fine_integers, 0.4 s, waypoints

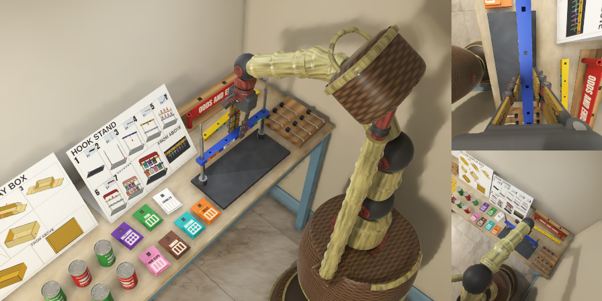R 526 157 164, -2 10 -99, 98 21 0, 27. Base. Camera -422 840 1481, 52 -35 -78, -54 -84 1
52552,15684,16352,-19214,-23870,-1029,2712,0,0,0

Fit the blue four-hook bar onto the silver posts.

52604,15704,16175,-19235,-23873,-1015,3831,-19,9,0
